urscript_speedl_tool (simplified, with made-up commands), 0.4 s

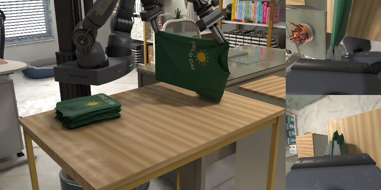R 322 241 1398, 52 84 -17, -75 34 -57, 4. L 63 240 1738, 26 94 23, -75 34 -57, 4. Base. Camera 531, -1 32 95, 100 3 0

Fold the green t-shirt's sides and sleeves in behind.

right: speedl(in_tool([-0.016, 0.095, 0.030, 0.01, -0.08, -0.01]), a=5)
right: rq_move(255)
left: speedl(in_tool([-0.001, 0.096, 0.034, 0.00, -0.04, -0.01]), a=5)
left: rq_move(255)
set_base([0.000, 0.000, 0.000])
